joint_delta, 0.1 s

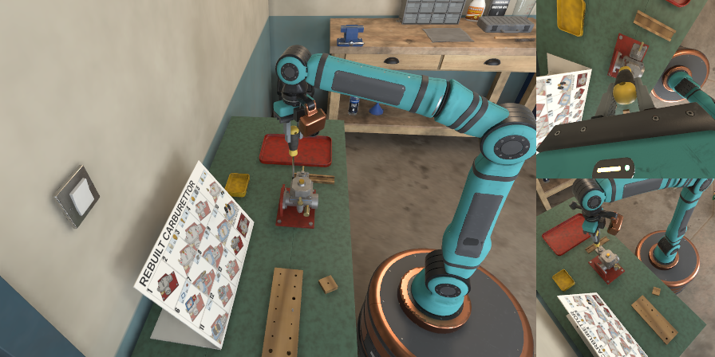R joints -5 -1 83 0 98 -134, 632 50 289, 0 0 -100, -65 -76 0, 31. Camera 338 846 871, 33 -67 -66, -91 -41 -4

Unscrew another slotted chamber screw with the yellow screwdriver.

R500501498501501830491
